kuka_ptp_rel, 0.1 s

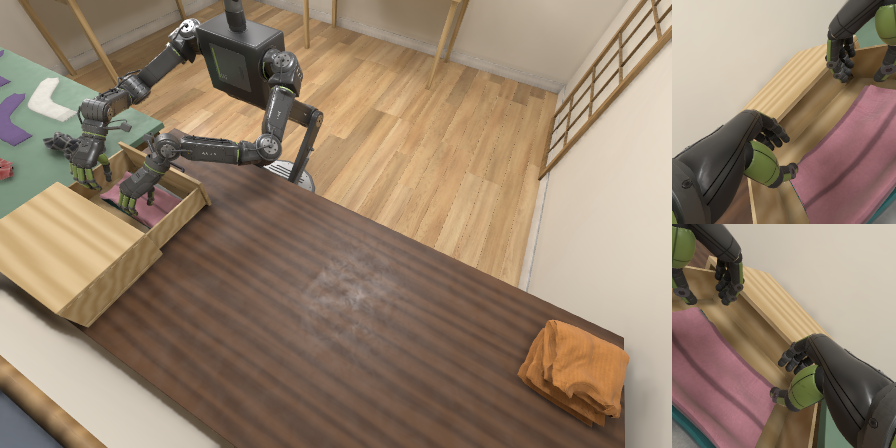R joints 64 22 -49 77 38 -63 23, 679 -98 109, 24 8 -97, 92 30 25, 34, tips 15 22 125, 21 71 125, 4 71 125, -13 72 122, -27 73 109. L joints 65 20 -49 76 37 -63 23, 681 82 110, 25 -8 -97, -92 31 -26, 34, tips 15 -22 124, 21 -71 125, 4 -72 125, -12 -71 121, -27 -74 109. Torso joints 314. Base. Camera 903 868 886, -51 -24 -83, -49 87 5

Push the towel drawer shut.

R: PTP_REL {A1 0.24, A2 0.65, A3 0.53, A4 2.16, A5 0.09, A6 -1.28, A7 0.80}
R: GRIP(34.2)
L: PTP_REL {A1 0.51, A2 0.49, A3 0.40, A4 1.95, A5 0.30, A6 -1.93, A7 0.66}
L: GRIP(34.3)
